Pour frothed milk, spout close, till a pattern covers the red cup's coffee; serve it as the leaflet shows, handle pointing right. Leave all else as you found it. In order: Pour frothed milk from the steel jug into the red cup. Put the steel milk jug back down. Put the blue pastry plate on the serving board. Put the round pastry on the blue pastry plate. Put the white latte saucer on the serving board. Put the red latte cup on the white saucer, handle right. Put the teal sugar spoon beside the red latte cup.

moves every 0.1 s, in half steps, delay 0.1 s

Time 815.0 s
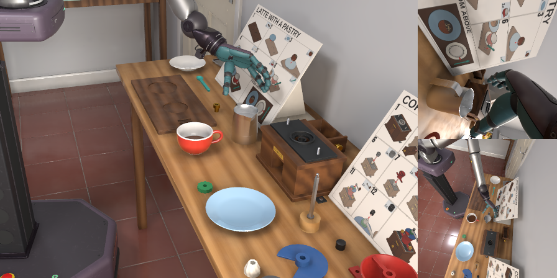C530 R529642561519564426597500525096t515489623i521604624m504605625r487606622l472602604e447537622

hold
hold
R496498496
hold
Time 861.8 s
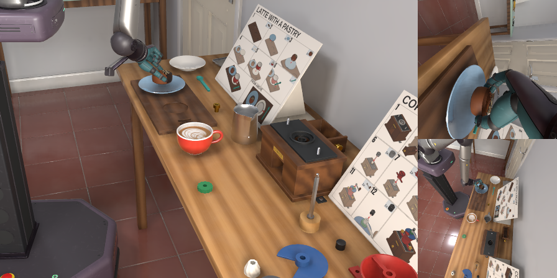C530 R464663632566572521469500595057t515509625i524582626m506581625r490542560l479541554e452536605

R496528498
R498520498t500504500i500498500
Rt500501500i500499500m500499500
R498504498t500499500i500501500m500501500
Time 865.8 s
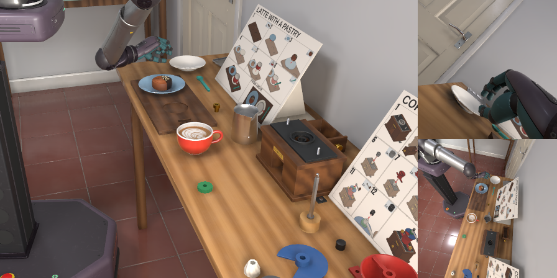C530 R465662674569560540548420537017t515530624i524561625m506561625r490540566l479539559e457585598

R499508510
hold
hold
R498498498502500500500
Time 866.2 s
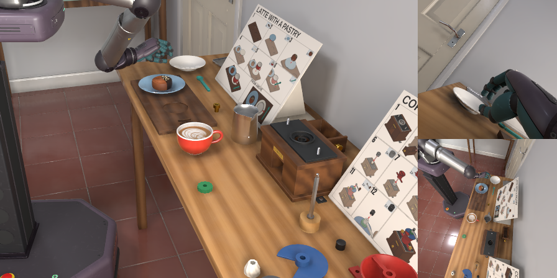C530 R465663676570559540551419530016t515531624i524562625m506562625r490540566l479539560e455592599

hold
hold
R502508498
R504520500
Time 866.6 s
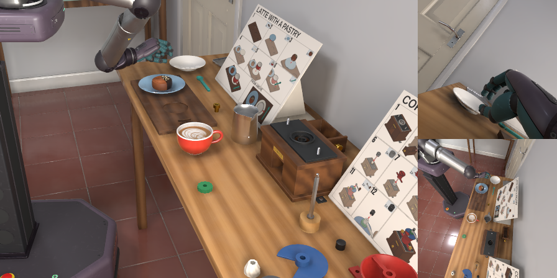C530 R465663676570559541551419529016t515531624i524562625m506562625r490540566l479539560e455592599

R508536503
R512544505
R515538507
R519526510e494518501
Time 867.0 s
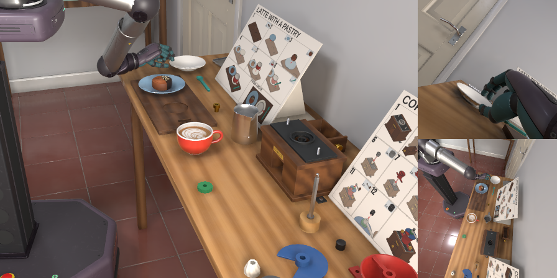C530 R467669677570559541551419529016t515531624i524562625m506562625r490540566l479539560e454595600

R521514510
R521506510
R519500510
R513500507t500503500i500495500m500496500
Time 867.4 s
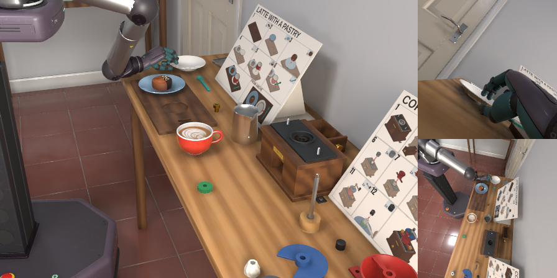C530 R470672679570559541551419529015t515533624i524562625m506562625r490540566l479539560e453597601

R506504503
R498506498t500503500i500495500m500495500
R494506497t500498500i500495500m500495500
Ri500495500m500495500
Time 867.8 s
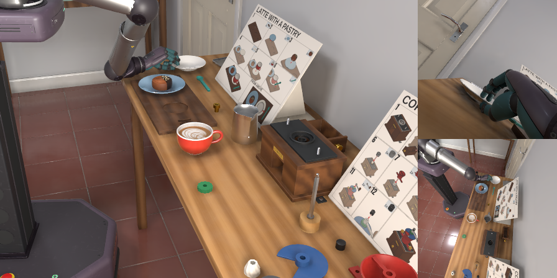C530 R471673680570559541551419529006t516536624i524557625m506557625r490540566l479539560e453597601

Ri500494500m500495500
Rt500505499i499496498m500497498r500500499
Rt502519493i497490495m499491494r500500497l500500498
Rt504532485i496484492m498485491
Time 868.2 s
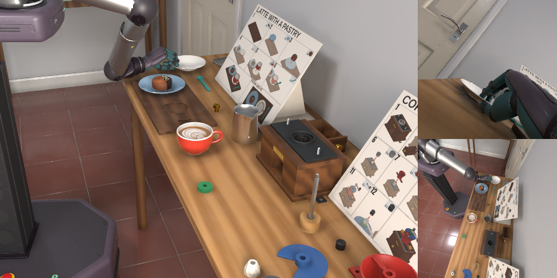C530 R471673680570558541551419529002t515537623i524554626m507554625r490540566l479539560e453598601

R498498498t504532483i496482491m498484490r500500497l501500497
R498494498t504532483i494481491m497483490r500500497
R502486500r500500497l501501497
R508472503r500500497
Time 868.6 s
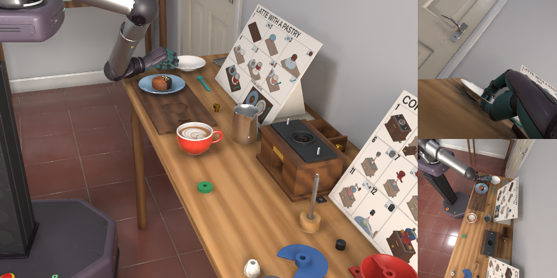C530 R471673680570558541551419529000t516539623i521553625m508554624r490540562l479539557e453598601

R515456507t504533482i496483492m499484491r500500497l500500498
R521440512t504534482i495484492l500500498
R523426508498498500500r500501497l500500498
R522414498t504532483i499481490l500501498
